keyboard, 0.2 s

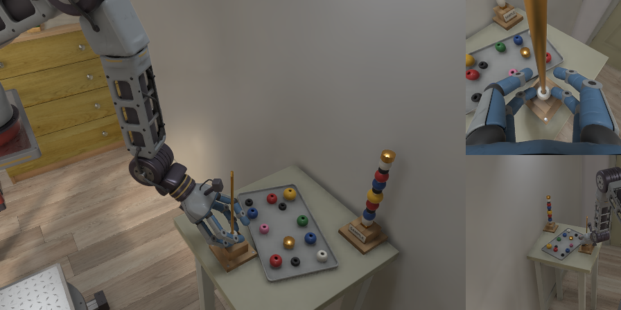R 5 682 573, 72 66 -20, -27 0 -96, 32, tips 18 -24 147, 18 24 146, -18 20 145, -18 -20 145. Camera 761, 0 62 78, 100 0 0

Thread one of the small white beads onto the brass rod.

> a3 r1 z2 thumb 0 -1 0 index 0 2 0 middle 0 4 2 ring 0 -4 1
